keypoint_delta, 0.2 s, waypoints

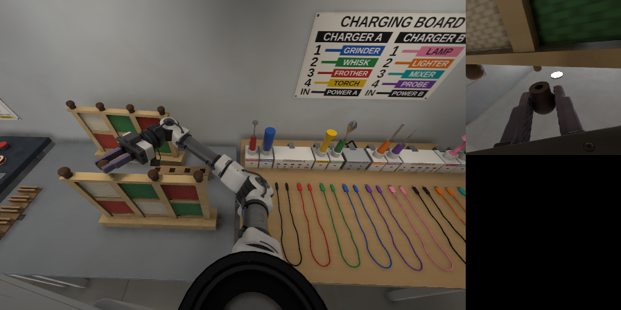R -346 395 319, -56 -13 -82, 82 0 -57, 26. Base. Head 14 48. Camera 1455, 0 74 67, 100 0 0

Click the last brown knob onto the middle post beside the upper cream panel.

R501510497522503484478503514 B500500500
